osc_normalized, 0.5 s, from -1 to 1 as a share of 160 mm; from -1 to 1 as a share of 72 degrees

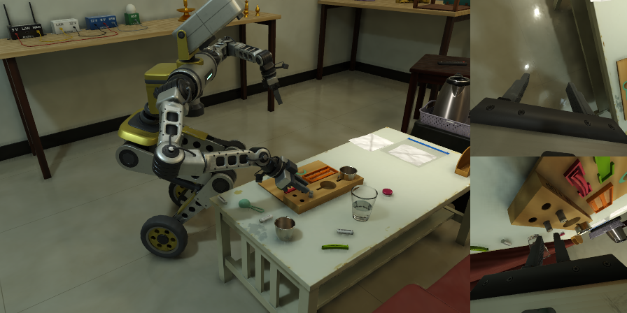R 499 -285 84, 72 27 -64, -18 96 20, 21. L 356 329 173, 34 0 -94, 23 -97 8, 74. Base. Camera 491 -1382 780, -18 86 -47, 98 19 -3

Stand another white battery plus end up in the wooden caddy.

[-0.278, -0.223, -0.041, 0.447, 0.302, -0.439, 0.42, 0.000, 0.000, 0.000, 0.000, 0.000, 0.000, -0.34, 0.000, 0.000, 0.000]
